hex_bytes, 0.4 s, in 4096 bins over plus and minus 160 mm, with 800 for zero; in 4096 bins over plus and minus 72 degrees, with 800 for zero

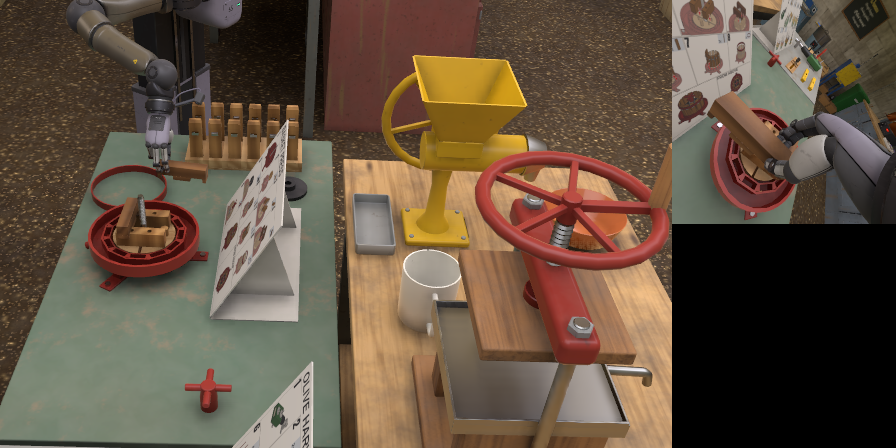R -327 1013 1530, 5 100 2, -7 2 -100, 21, tips 13 23 104, 20 56 105, 5 56 105, -8 36 47. Base. Camera 1225, 4 60 80, 100 -6 0

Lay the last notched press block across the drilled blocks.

7DE9099497C980FD06EC0800800800800800800800800800800800800800800800
